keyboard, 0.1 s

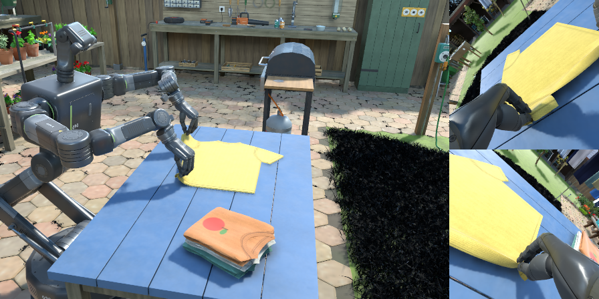R -142 665 1248, -9 100 2, 98 10 -18, 0, tips 14 41 124, 22 51 126, 5 51 126, -13 47 122, -27 49 109. L -151 627 1548, -10 100 2, -98 -10 18, 0, tips 15 -40 125, 22 -50 126, 6 -51 125, -12 -47 122, -27 -49 110. Base. Camera 708, 1 42 91, 100 -2 0

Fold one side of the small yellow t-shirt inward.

R> d2 r3 w1 j1 L> d6 r7 s1 j1
